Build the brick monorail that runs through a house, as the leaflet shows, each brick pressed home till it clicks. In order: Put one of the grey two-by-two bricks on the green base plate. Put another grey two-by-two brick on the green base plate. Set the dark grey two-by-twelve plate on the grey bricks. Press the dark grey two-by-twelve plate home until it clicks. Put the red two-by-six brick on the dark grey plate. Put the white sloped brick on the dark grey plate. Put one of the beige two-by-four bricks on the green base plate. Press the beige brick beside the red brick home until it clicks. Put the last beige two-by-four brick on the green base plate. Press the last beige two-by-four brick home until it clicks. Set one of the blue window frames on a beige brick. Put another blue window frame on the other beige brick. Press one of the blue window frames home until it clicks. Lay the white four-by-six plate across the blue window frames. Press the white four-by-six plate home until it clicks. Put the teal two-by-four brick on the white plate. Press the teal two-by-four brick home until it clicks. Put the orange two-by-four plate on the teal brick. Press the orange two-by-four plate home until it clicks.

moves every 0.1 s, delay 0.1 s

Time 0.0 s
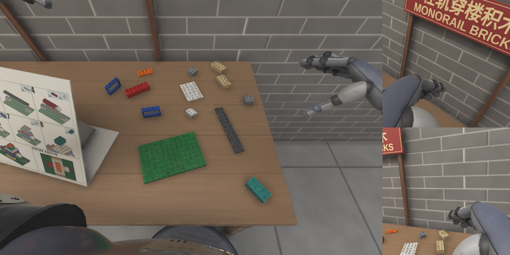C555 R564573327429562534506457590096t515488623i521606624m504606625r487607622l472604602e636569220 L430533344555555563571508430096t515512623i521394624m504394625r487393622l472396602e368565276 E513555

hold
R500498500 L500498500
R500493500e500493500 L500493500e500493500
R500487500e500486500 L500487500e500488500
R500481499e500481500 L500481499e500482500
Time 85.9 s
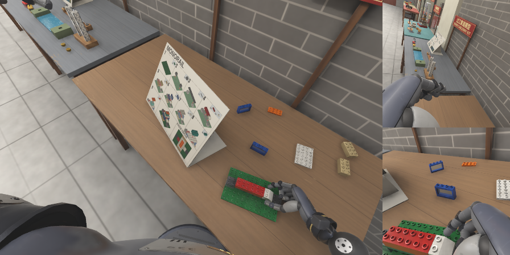C555 R566661292434570529539498592025t516518624i515574626m507543570r490541561l478541555e569619178 L430533344555555563571508430096t515512623i521394624m504394625r487393622l472396602e368565276 E513555

R500489500r500500502l500500502
R503479500t500496500i500504500r500500502e501500499
R515474503500500501500t500488500i500512500r500500502
R530475505t500480500i500520500r500500502l501500501
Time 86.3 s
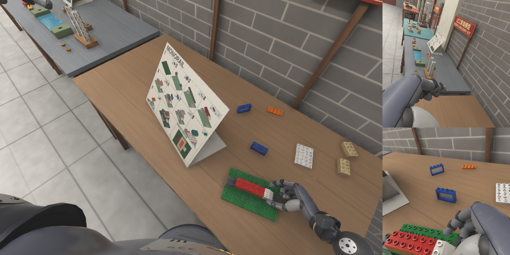C555 R567655292434569529539498592027t515517624i515576626m507543574r490541564l478540557e571619178 L430533344555556563571508430096t515512623i521394624m504394625r487393622l472396602e368565276 E513555

R543485508t500482500i500518500r500499502l501499502
R550495510r500499501
R552500512500499500500
R551502512
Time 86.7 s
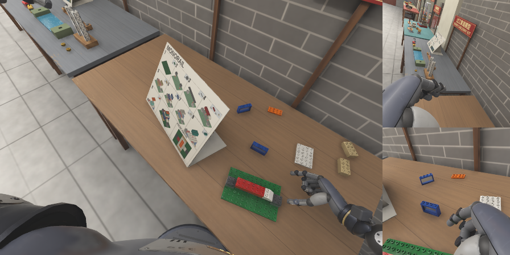C555 R586649295434569529538499592057t515498625i515596626m507543574r490540566l479540559e586618185 L430533344555555563571508430096t515512623i521394624m504394625r487393622l472396602e367565276 E513555

R550502512499500499500
R550502513499500498500
R551503514499500498500
R551503514499500498500
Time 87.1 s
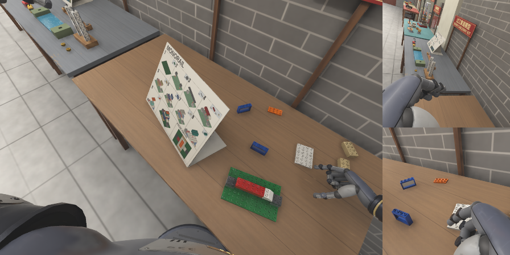C555 R609650301434570527537499593058t515497624i515597626m507543574r490540566l479539559e599616195 L430533344555555563571508430096t515512623i521394624m504394625r487393622l472396602e368565276 E513555

R550503515498501497500
R549503515498501496500
R549504514498500496500
R549506514498500496500
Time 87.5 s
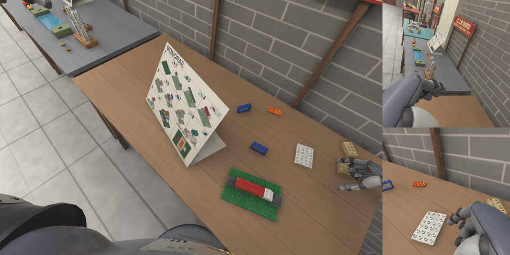C555 R631652307437573526538500593058t515497624i515597626m507543574r490540566l479539559e610613209 L430533344555555563571508430096t515512623i521394624m504394625r487393622l472396602e368565276 E513555

R548508513498501496500
R545510511
R535509508
R524507505
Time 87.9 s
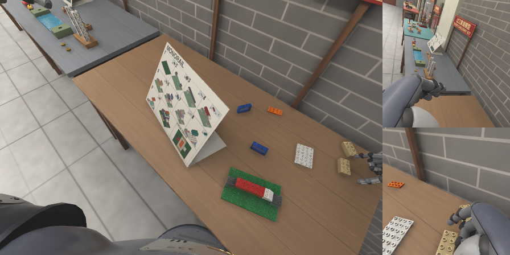C555 R652655312440576525538500592058t515497624i515597626m507543574r490540566l479539559e617608226 L430533344555555563571508430096t515512623i521394624m504394625r487393622l472396602e367565276 E513555

R512504502
hold
R500500499
R500500499500500499500
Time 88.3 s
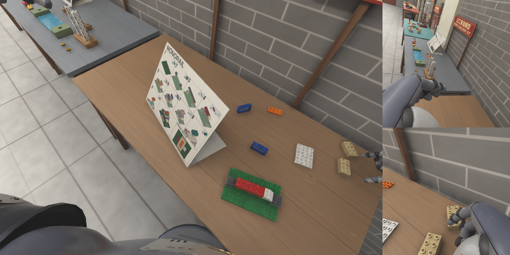C555 R656656313440576525538500592058t515497624i515597626m507543574r490540566l479539559e618607229 L430533344555555563571508430096t515512623i521394624m504394625r487393622l472396602e368565276 E513555

R499500501t500504500i500497500
R494501505i500496500
R489503508
R485508510t500510501i500491501m500500499r500500499
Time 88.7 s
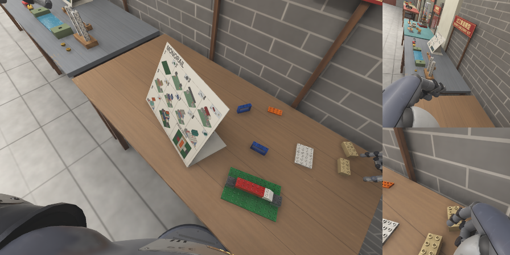C555 R654657315441577525538500592053t516501625i515593626m507543574r490540566l479539559e617608229 L430533344555556563571508430096t515512623i521394624m504394625r487393622l472396602e367565276 E513555

R484514511t499500500i500499500m500500501r500500499
R489520509t500510500i500491500m500500499l500500499
R495522505t500496499i500504499m500500501r500500501l500500501
R498519501r500500501
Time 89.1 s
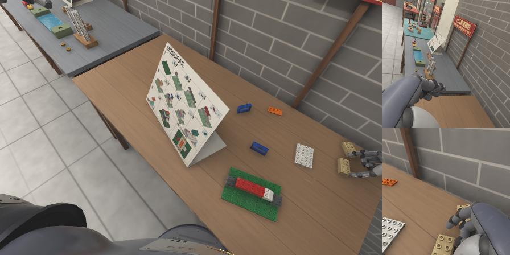C555 R649664319441577525538500592043t515507625i515586626m507543574r490540565l479539559e614611232 L430533344555555563571508430096t515512623i521394624m504394625r487393622l472396602e368565276 E513555

R499513500
R500507500
hold
hold
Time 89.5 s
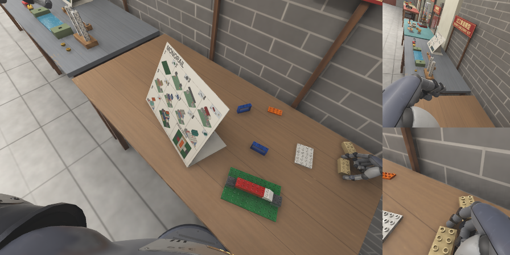C555 R649669319441577525538500592051t515502624i515592625m507543574r490540566l478539560e613612235 L430533344555555563571508430096t515512623i521394624m504394625r487393622l472396602e368565276 E513555

Rt500505500i500496500
Rt500512500i500488500
Ri500488500
Rt500511500i500490500m500500499r500500499l500500499
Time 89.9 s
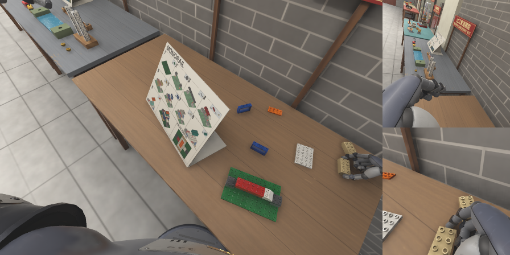C555 R649669319441577525538500592040t515509624i515584625m507543574r490540566l478539560e613612234 L430533344555556563571508430096t515512623i521394624m504394625r487393622l472396602e368565276 E513555

Rt501524497i502477497m500500497r500500497l500500497
Rt503539491i504462491l501500497
Rt503542489i504459489m500500497r500500497
Rt504544487i505457487m500500497r500500497l501501498
Rm500500497r500500497l501500498
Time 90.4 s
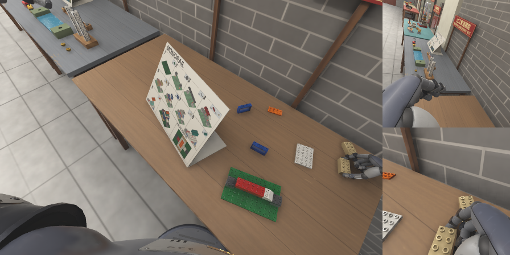C555 R649669319441577525538500592037t515512624i514583625m507543571r490540563l479540557e613612234 L430533344555555563571508430096t515512623i521394624m504394625r487393622l472396602e368565276 E513555

Rt503540489i503459489m500500497r500500497l500500498
Rt505537491i492462490m500500497r500500497l500500498
Rt508531493i491466492m500500497l500500498
Rt508527495i498471495m500500497r500501497l500501498
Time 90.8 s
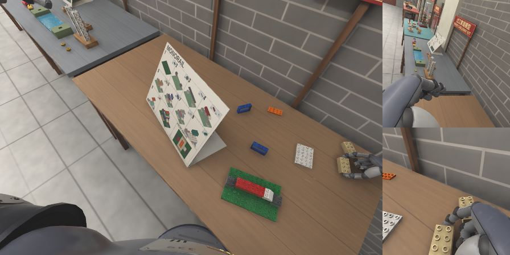C555 R649668319441577525538500592036t513512624i517584626m507543567r490540560l479540554e613611234 L430533344555555563571508430096t515512623i521394624m504394625r487393622l472396602e368565276 E513555

Rt505521497i501478497m500500497l500501498
Rt501515498i501484498l500501498
Rt499513499i501486499m500501498r499501499
R500499500t499516499i502484499l500501499
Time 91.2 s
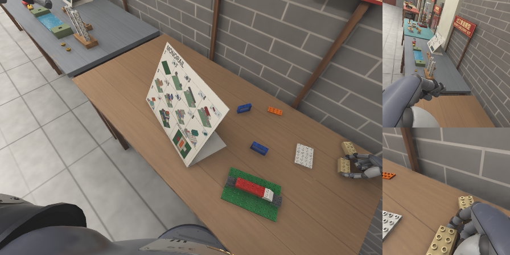C555 R649669319441577525538500592038t519511625i514584625m507544564r490541557l478541552e613612235 L430533344555555563571508430096t515512623i521394624m504394625r487393622l472396602e368565276 E513555

R500490500t499524496i503476497r499502499
R499480499t501536491i505465492m500501500
R489475496500495499500t501543488i505458489
R477476494499489498500i505457488
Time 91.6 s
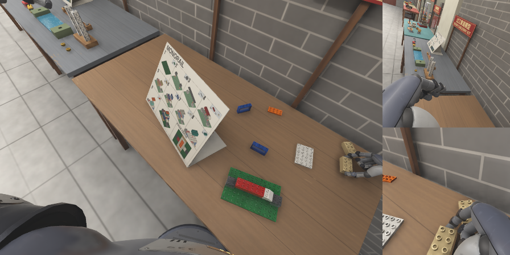C555 R648663318441577524537500593037t517512624i515584625m507545563r490542556l478542551e614611229 L430533344555556563571508430096t515512623i521394624m504394625r487393622l472396602e367565275 E513555

R465482494499485497500t502540489i505459489
R455490495500482496500t501536491i506464492
R448495496500481497500t500530494i503469494
R446496498500481497500t500525496i501474496
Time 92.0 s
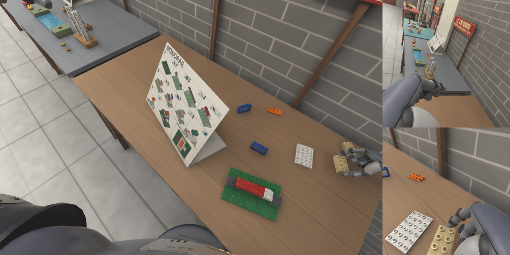C555 R631656316441581509514499599037t516512625i517584626m507545563r490543556l478542551e612613223 L430533344555556563571508430096t515512623i521394624m504394625r487393622l472396602e368565276 E513555

R447496499500481498500t500521497i500477497
R449497500500481499500t500519497i501480498
R451497501500481499500t501519497i501481498
R453497502501481500500t501525496i502474496
